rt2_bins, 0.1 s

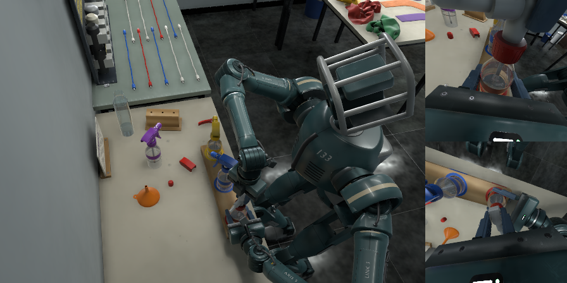R 357 60 184, 0 0 -100, -50 87 0, 21. L 363 53 77, -3 -92 -38, -100 3 1, 58. Base. Camera 626 510 1087, -20 -60 -78, -96 27 4

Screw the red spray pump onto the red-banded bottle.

0 127 129 128 128 128 89 255 128 128 128 128 128 128 138 128 128 128
